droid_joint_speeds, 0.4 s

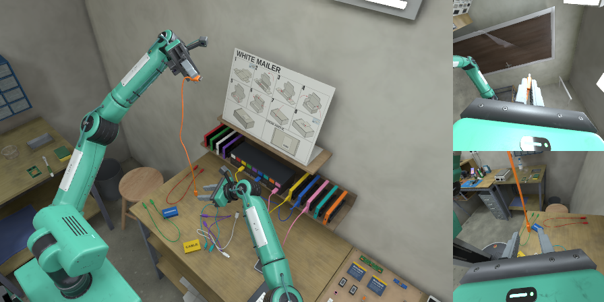R joints 83 27 -69 90 -51 67 -51, 565 54 301, -30 81 -50, 94 35 0, 40. L joints 130 16 -88 35 11 88 14, 567 51 811, -36 -93 -1, -39 14 91, 8. Torso joints 531. Base. Camera 72 -541 1256, 52 50 -69, 69 -73 -1

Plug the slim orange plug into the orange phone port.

[0.02, -0.10, -0.08, 0.04, -0.07, -0.13, 0.08, 0.64, 0.00, 0.00, 0.00, 0.00, 0.00, 0.00, 0.00, 1.00, 0.000, 0.000, 0.000, 0.000]
